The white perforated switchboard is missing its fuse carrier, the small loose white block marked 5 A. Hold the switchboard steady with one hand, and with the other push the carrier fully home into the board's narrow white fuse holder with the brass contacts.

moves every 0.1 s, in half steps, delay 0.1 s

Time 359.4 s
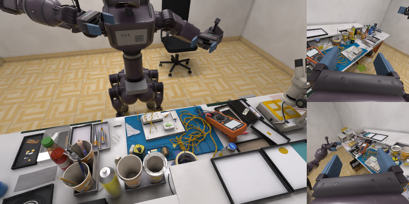C544 R453557427593507463462512408094e328543470 L562592449439508421421499562094e600631560

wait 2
R496498496
R490496490498500500500
R482496484496498500500
R476496476494498498500
R468498470492498498500
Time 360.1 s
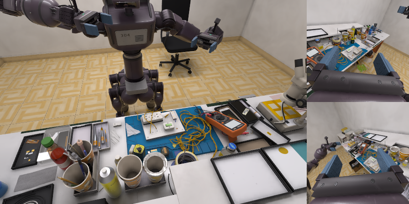C544 R450556424593507463463510408094e327545471 L562592449439508421421499562094e600631560

R462500464492498500500
R458504460490498502500
R454512456490496504500e478552500
R452526452492496506500e478568496
R450538446494494508500e478580490
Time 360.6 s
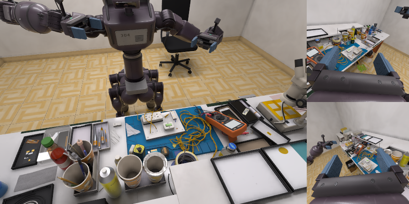C544 R440557415594505465465502406094e321556472 L562592449439508421421499562094e600631560

R451556440496494510500e484586482
R460566444496494514500e494584480
R470584446498492518500e502584472
R480600444502490520500e510588464
R492608448502488524500e522586456
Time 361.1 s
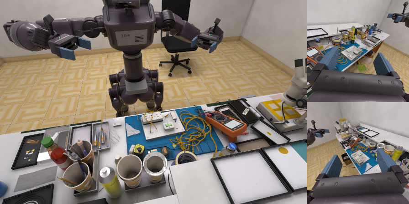C544 R430574400594515471471495404094e318578468 L562592448439508421421499561094e600631560

R506622454506486528500e530586450
R520630458506484532500e540578444
R532638466508482534500e545572440
R540634474508480538500e553562438
R548630482506478540500e561554437
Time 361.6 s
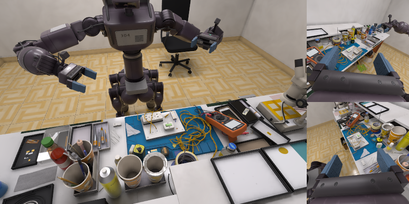C544 R434607389590541485486495401094e327600454 L562592449439508421421498561094e600631560

R552624488506478542500e565546437
R552618494504478542500e569538439
R550610496502480542500e570530443
R546594500500480542500e568522447
R540580502500482540500e566516451
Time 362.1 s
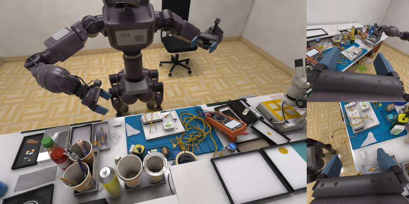C544 R446637386570571503507497400094e344612439 L562592449439508421421499561094e600631560

R534570500498484538500
R528556500496484534500
R522544502496488528500
R518534502498490522500
R512524500498492516500
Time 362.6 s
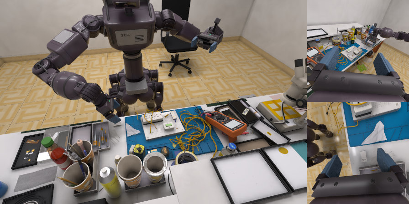C544 R454653386545589509521500402094e359615428 L562592449439508421421499561094e600631560

R508512498498496512500
hold
R502502500
hold
R500500500
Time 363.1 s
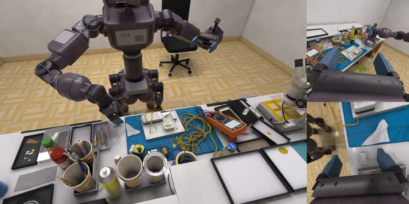C544 R455655386538592510523500403094e363615426 L562592449439508421421499561094e600631560

R500500500498500500460
R496506494498500500460
R490516486500502500460
R488536482
R490554484500504500500
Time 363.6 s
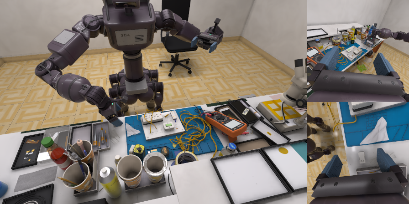C544 R454658384538592509522500403086e363615426 L562592449439508421421499562094e600631560

R494554490500504500462
R498536496
R500516498500502500500
R500506500
hold
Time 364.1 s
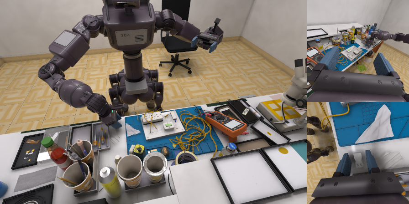C544 R453667382539592508520500402041e364619427 L562592449439508421421499562094e600631560

hold
R500500500500500500460
hold
hold
hold
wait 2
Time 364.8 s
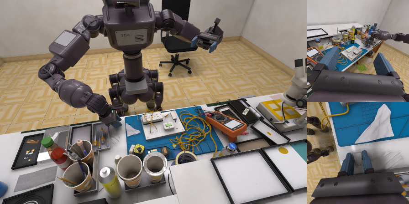C544 R453667382539592508520500402021e364619427 L562592449439508421421499561094e600631560

hold
hold
R502484500500508500500 L500500500500500500460
R506464502500518500500 L500502496502500500460
R518444504500528500500 L504508480508500500460
R532440508500536500500 L510516456518498500500
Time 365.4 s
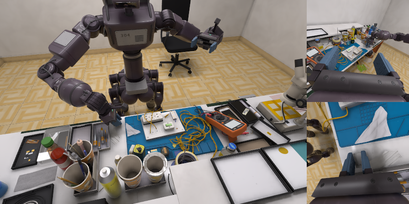C544 R454664382539592506514500401020e363618427 L562592448439508422421498562094e600631560

R548446510500538502500 L507528430528496500500
R558456516500538502500 L501540414536496500460
R566466519500538500500 L491546406538496500460
R568474519500540500500 L487548408538496500460
R566482519500536500500 L483546418536496500463
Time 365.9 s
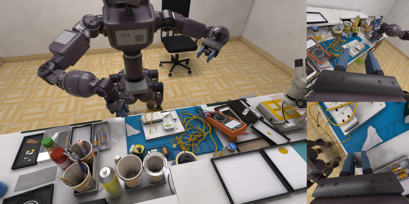C544 R466651385539592492481500402020e369615423 L563600431440527425420483558037e611613546

R560488517500532500500 L481542428534496500500
R556492518500530500500 L481540434532496500500e507458414
R556496516500530500500 L479540436530496498500e495508410
R558498516500530502500 L477542436530496500500e483550406
R562498517500534502500 L469546432534496500500e475552396
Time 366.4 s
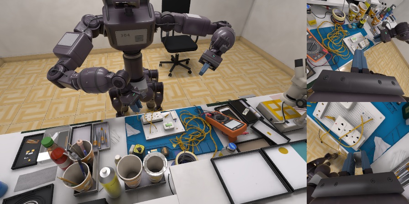C544 R482648390535592481453500412020e382618419 L558612412442548434418468548000e615600523

R566498521500538500500 L463550426536498500500
R570502523500538500500 L461554424538498500500
R572504521500538500500 L459558424540496500500
R574502523500540502500 L457558426540496500500
R572504525500540502500 L455558428538496500500
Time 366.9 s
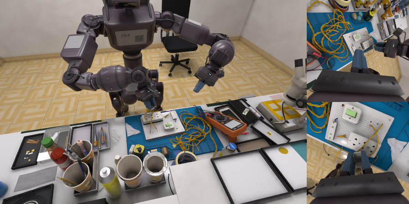C544 R499648395527592471427500431020e401621417 L549625393444567452417454533000e607610495

R572508523500538500500 L453560432538496500500
R570508521500538500500 L451562434540496500500
R564508521500536500500 L452558442536496500500
R558506520500532500500 L456554450530496498500
R544506518500524500500 L464546460520498498500
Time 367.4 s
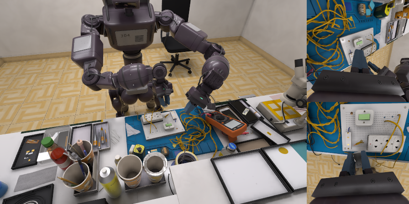C544 R517650401516592464408500460020e425623420 L537641376444579476417446513000e590614469

R532502512500518500500 L470536468
R518502506500510500500e524490506 L484522484
L494508494
hold
R498502502500500500500
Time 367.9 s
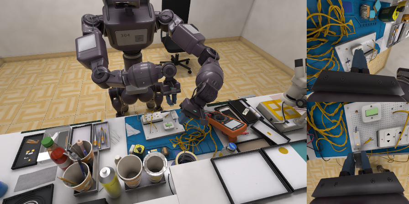C544 R525650403511592462404500474020e434621423 L531648369445582482416446508000e581615460

hold
R500500500
L504516496
L508542490
L508562488
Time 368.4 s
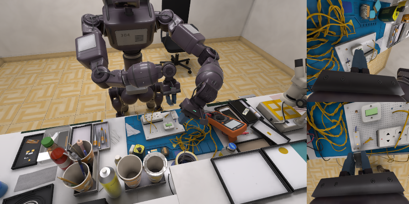C544 R524650403511592462404500474020e434621423 L531649369445582482416446508000e580616460

L506562490
L504548496
L504536498
L502524498
L498518500
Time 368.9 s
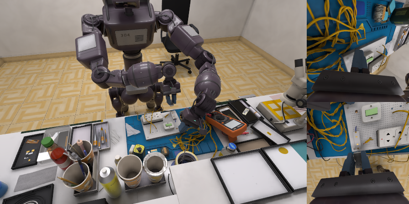C544 R524650403511592462404500474020e434621423 L533663367445582482416446508000e576621460

hold
L500502500
hold
hold
R504504488
R508508474500502500500 L500502500
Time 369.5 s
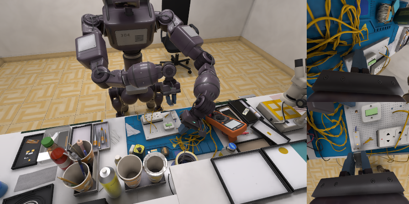C544 R524650403511592462404500474020e434621423 L533665367445582482416446507000e576622460

R510514460 L500506500
R512520454500502500500 L500508500
R512524456500502500500 L500508500
R510526466
R506524480500502500500 L500510500
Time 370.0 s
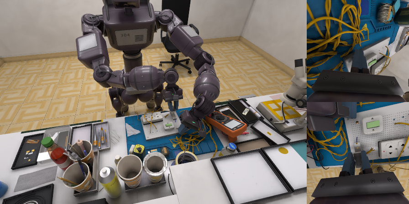C544 R527654394510592462403500475020e437620424 L533666367445582482416446508000e576622460

R502518490 L500512500
R502510496
hold
R500500498
hold
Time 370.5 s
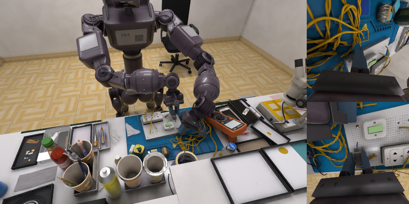C544 R528659391509592462403500476020e438621425 L533666367445582482417445507000e575622460

hold
hold
R502498498 L500510500
R502498496
hold
R500498498
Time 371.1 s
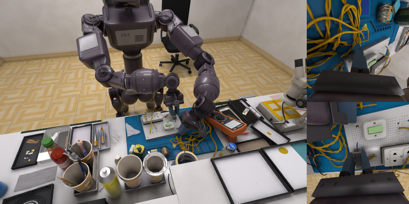C544 R528658391509592462403500476020e438621424 L533666367445582482417445507000e575622460

hold
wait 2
R500504500
R500506500 L500512500
R502508500
R502508498
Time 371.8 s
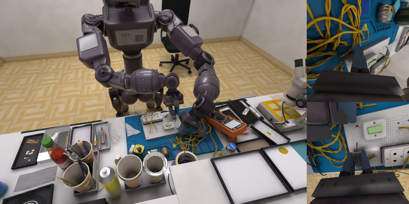C544 R528659391509592462403500476020e438621424 L533666367445582482417445507000e575622460

hold
R500506498
R500508498
hold
R500512498 L500514500
hold
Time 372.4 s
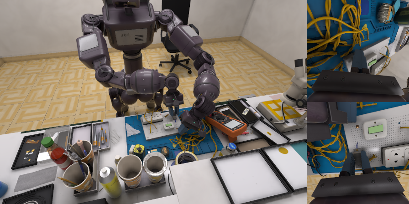C544 R528659391510592461403500476020e438621425 L533666367445582482417445508000e575622460

R500502498500500500500
hold
R500502498502500500500
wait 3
R500500498
hold
R500498498
hold
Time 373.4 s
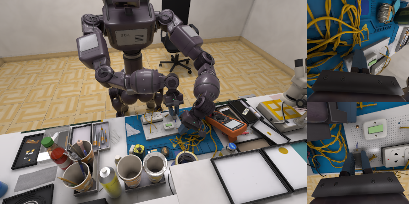C544 R528659391510591460403500476020e438621425 L533666367445581482417445507000e575622460

L500512500
R500502500502500500500
hold
L500514500
hold
hold
R500502500502500500519
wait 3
R500502498
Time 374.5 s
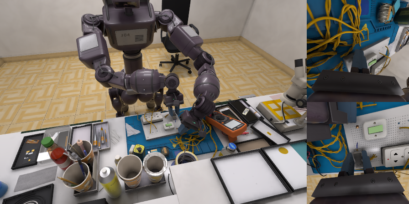C544 R528659391510592461403500476031e438621425 L533666367445582482417445508000e575622460

hold
hold
hold
hold
hold
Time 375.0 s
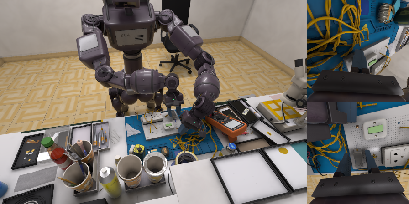C544 R528659391510592461403500476039e438621425 L533666367445582482417445507000e575622460

R500504498
hold
hold
hold
R502502500
hold
